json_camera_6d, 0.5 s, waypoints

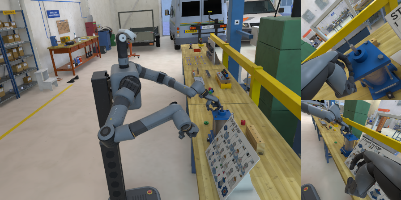R 190 195 1200, -16 72 67, 83 -27 49, 11, tips 17 28 107, 26 65 108, 6 44 75, -13 40 67. L 457 75 1596, 14 91 38, -99 12 6, 6, tips 17 -30 107, 25 -60 108, 6 -44 72, -13 -41 64. Base. Camera 933, -7 -92 -38
{"right": {"position": [0.190, 0.195, 1.200], "rotation": [-0.532, -0.639, 0.556, 0.831, -0.270, 0.486], "gripper": 0.011, "thumb": [0.017, 0.028, 0.107], "index": [0.026, 0.065, 0.108], "middle": [0.006, 0.044, 0.075], "ring": [-0.013, 0.040, 0.067]}, "left": {"position": [0.457, 0.075, 1.596], "rotation": [-0.011, 0.384, -0.923, -0.990, 0.123, 0.064], "gripper": 0.006, "thumb": [0.017, -0.030, 0.107], "index": [0.025, -0.060, 0.108], "middle": [0.006, -0.044, 0.072], "ring": [-0.013, -0.041, 0.064]}, "base": [0.000, 0.000, 0.000]}

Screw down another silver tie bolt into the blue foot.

{"right": {"position": [0.190, 0.196, 1.200], "rotation": [-0.532, -0.639, 0.555, 0.831, -0.270, 0.486], "gripper": 0.011, "thumb": [0.018, 0.027, 0.107], "index": [0.025, 0.065, 0.108], "middle": [0.006, 0.044, 0.074], "ring": [-0.013, 0.040, 0.067]}, "left": {"position": [0.455, 0.076, 1.597], "rotation": [0.787, 0.184, -0.589, -0.606, 0.414, -0.680], "gripper": 0.001, "thumb": [0.017, -0.034, 0.108], "index": [0.025, -0.057, 0.109], "middle": [0.006, -0.044, 0.075], "ring": [-0.013, -0.041, 0.066]}, "base": [0.000, 0.000, -0.001]}
